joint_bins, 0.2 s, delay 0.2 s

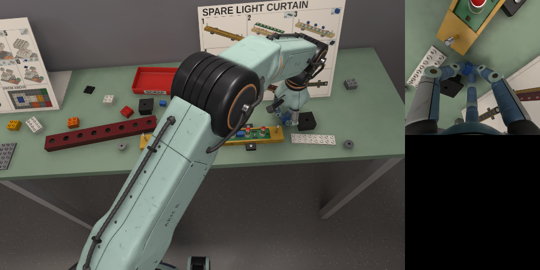R joints 42 48 66 7 59 -53, 456 -421 25, 0 0 -100, 99 14 0, 9, tips 0 -25 146, 6 2 148, -6 2 148. Torso joints 253. Base. Camera -29 -196 722, 53 5 -85, -3 -100 -7

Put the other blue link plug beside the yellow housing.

128 128 128 128 128 128 57 128 120 128 137 134 128 118 134 128 128 128 128 128
